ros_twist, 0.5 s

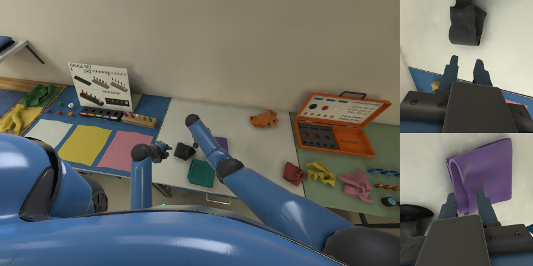R 533 45 865, 5 -35 -94, 12 -93 35, 35. L 401 239 944, 47 -16 -87, -82 27 -50, 29. Base. Head 10 58. Camera 98 13 1668, 52 9 -85, 17 -98 0

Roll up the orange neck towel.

right_twist: {linear: {x: 0.001, y: 0.001, z: 0.051}, angular: {x: 0.28, y: 0.03, z: 0.00}}
right_gripper: {position: 0.039}
left_twist: {linear: {x: 0.000, y: 0.000, z: 0.000}, angular: {x: 0.00, y: 0.00, z: 0.00}}
left_gripper: {position: 0.029}
cmd_vel: {linear: {x: 0.000, y: 0.000}, angular: {z: 0.000}}
head: {pan: 0.00, tilt: 0.00}
